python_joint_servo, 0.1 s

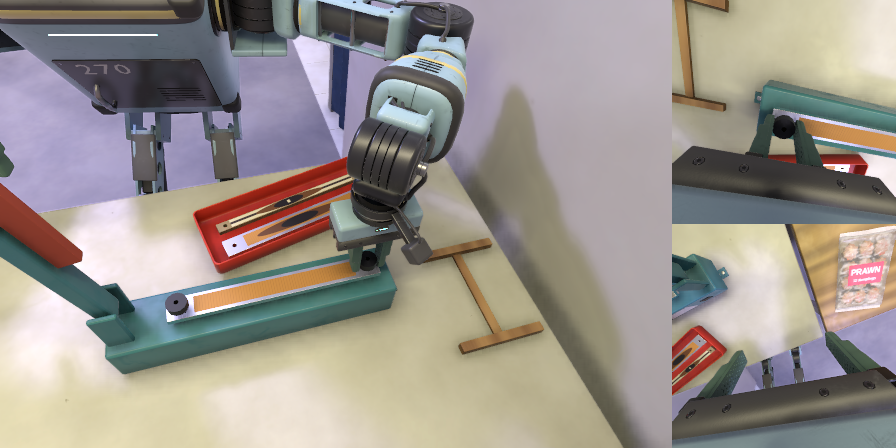R joints 149 31 -92 102 -65 97 -108, 464 -115 243, 0 0 -100, 0 -100 0, 110. L joints 127 62 -90 92 93 -95 41, 538 407 103, 1 0 -100, 19 -98 0, 28. Torso joints 335. Base. Camera 874 311 636, -60 8 -79, 8 100 4
right.servo_j([2.598, 0.536, -1.605, 1.778, -1.133, 1.687, -1.881])
right.gripper.move(0.110)
left.servo_j([2.221, 1.088, -1.565, 1.606, 1.616, -1.651, 0.712])
left.gripper.move(0.028)
torso.move(0.335)
base.move(0.000, 0.000, 0.000)

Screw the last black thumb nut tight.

right.servo_j([2.593, 0.537, -1.607, 1.781, -1.137, 1.683, -1.880])
left.servo_j([2.213, 1.078, -1.564, 1.600, 1.607, -1.662, 0.226])
left.gripper.move(0.000)
torso.move(0.337)
